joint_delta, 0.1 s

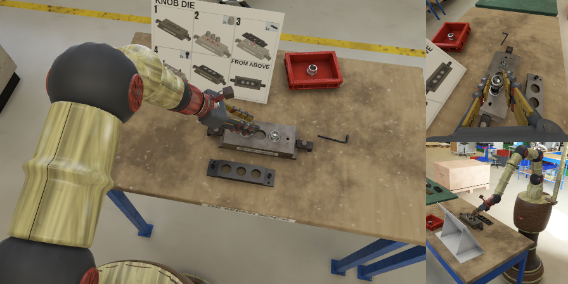R joints 2 17 52 81 -78 44 -42, 623 -213 108, 20 -69 -69, -96 -28 0, 29. Torso joints 303. Base. Camera 89 -196 968, 47 8 -88, 13 -99 -2

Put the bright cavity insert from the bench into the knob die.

R518524494479508509501471 B500500500
